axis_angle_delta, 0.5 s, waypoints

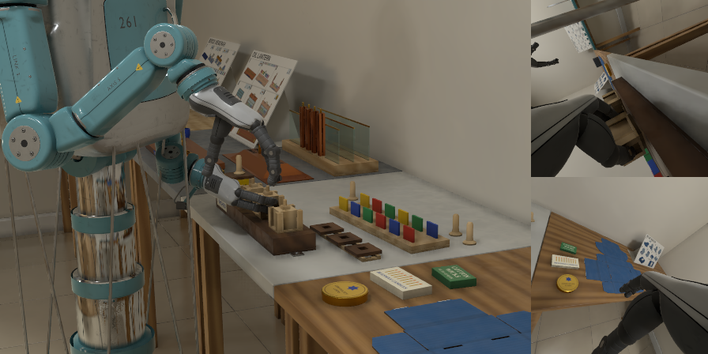R 427 -201 242, 0 0 -100, 100 0 0, 96, tips 15 -12 123, 21 106 124, 4 106 125. L 251 228 66, 68 64 -35, -69 73 -2, 33, tips 15 -22 124, 21 -70 125, 4 -70 125. Base. Camera 1069 -1372 553, -44 87 -23, 89 45 -3

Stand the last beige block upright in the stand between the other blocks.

right position: 0.0 0.0 0.0
left position: 0.0 0.0 -0.6; rotation: 0.98 0.21 0.07 0.3; gripper: 1.9; thumb: 0.1 -1.1 -0.2; index: -0.1 0.7 -0.2; middle: 0.0 0.5 -0.1
base: 0.0 0.0 0.0
